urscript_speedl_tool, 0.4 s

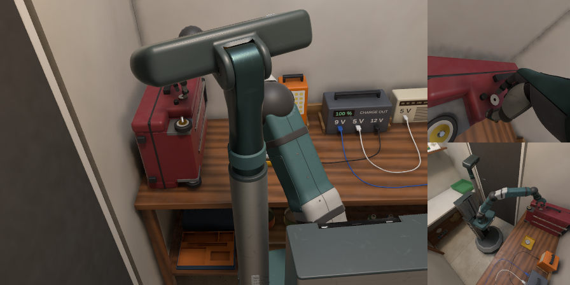R -169 599 1067, 0 100 0, -50 0 86, 27, tips 15 17 125, 15 75 126, 6 44 74. Base. Camera 1643, -6 61 79, 99 10 0

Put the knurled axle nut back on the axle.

speedl(in_tool([-0.020, 0.040, 0.016, -0.01, 0.01, 0.02]), a=5)
rq_move(193)
set_thumb([0.000, 0.005, -0.002])
set_index([0.000, -0.004, -0.002])
set_middle([0.000, 0.000, 0.001])
set_base([0.000, 0.000, 0.000])
